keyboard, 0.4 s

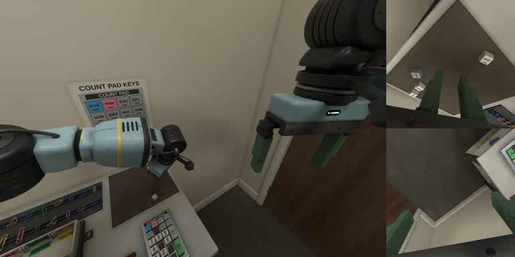R 174 168 176, 0 100 0, -100 0 -9, 110. L -133 409 348, -35 93 15, -42 -1 -91, 23. Base. Camera 473, 0 49 87, 100 0 0

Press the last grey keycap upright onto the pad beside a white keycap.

L> a31 f14 w66 q12
